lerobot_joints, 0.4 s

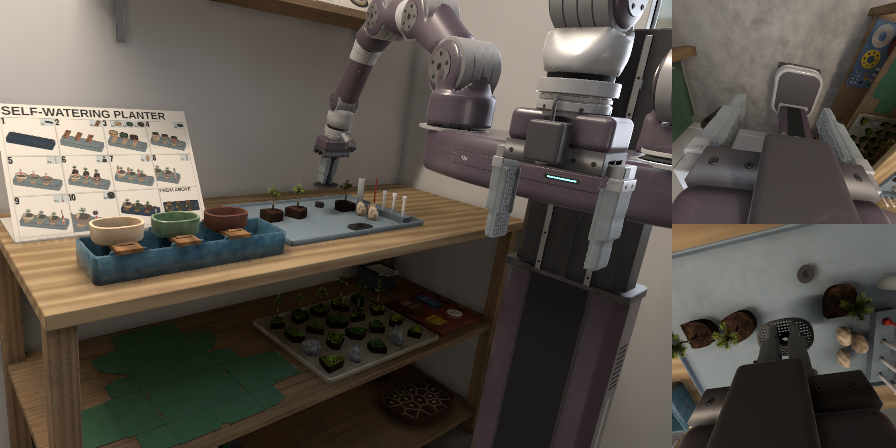R joints 106 55 18 71 8 25 -22, -69 -699 112, 0 -21 -98, -100 0 0, 15. L joints -4 13 21 116 0 30 4, 377 167 252, 0 0 -100, 0 -100 0, 94. Torso joints 842. Base. Camera 850 383 380, -65 -71 -27, -76 65 10
{"right_j1.pos": 105.5, "right_j2.pos": 54.8, "right_j3.pos": 18.4, "right_j4.pos": 70.6, "right_j5.pos": 7.6, "right_j6.pos": 24.7, "right_j7.pos": -22.2, "right_grip.pos": 15, "left_j1.pos": -3.7, "left_j2.pos": 13.0, "left_j3.pos": 21.0, "left_j4.pos": 116.1, "left_j5.pos": -0.1, "left_j6.pos": 29.9, "left_j7.pos": 3.8, "left_grip.pos": 100, "t1.pos": 842.0, "forward.pos": 0.0, "left.pos": 0.0, "turn_left.pos": 0.0}

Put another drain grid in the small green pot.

{"right_j1.pos": 95.7, "right_j2.pos": 44.2, "right_j3.pos": 18.1, "right_j4.pos": 86.5, "right_j5.pos": 3.7, "right_j6.pos": 19.6, "right_j7.pos": -9.2, "right_grip.pos": 11, "left_j1.pos": -3.7, "left_j2.pos": 11.7, "left_j3.pos": 23.8, "left_j4.pos": 114.4, "left_j5.pos": 0.0, "left_j6.pos": 30.1, "left_j7.pos": 3.8, "left_grip.pos": 100, "t1.pos": 843.9, "forward.pos": 0.0, "left.pos": 0.0, "turn_left.pos": 0.0}
